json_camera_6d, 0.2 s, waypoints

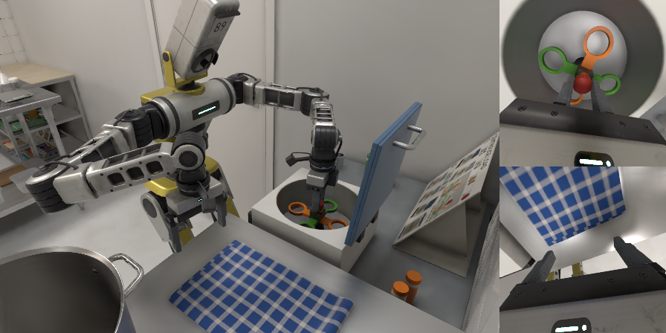R -111 149 733, 3 86 51, -75 35 -56, 110. L 197 105 936, 3 86 51, 45 -46 76, 31. Base. Camera 714, -3 -86 -51
{"right": {"position": [-0.111, 0.149, 0.733], "rotation": [0.656, 0.369, -0.658, -0.754, 0.350, -0.556], "gripper": 0.110}, "left": {"position": [0.197, 0.105, 0.936], "rotation": [-0.890, -0.210, 0.404, 0.455, -0.461, 0.762], "gripper": 0.031}, "base": [0.000, 0.000, 0.000]}

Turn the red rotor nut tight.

{"right": {"position": [-0.110, 0.149, 0.733], "rotation": [0.656, 0.368, -0.659, -0.754, 0.350, -0.556], "gripper": 0.110}, "left": {"position": [0.198, 0.105, 0.935], "rotation": [-0.543, -0.414, 0.731, 0.839, -0.294, 0.457], "gripper": 0.000}, "base": [0.000, 0.000, -0.001]}
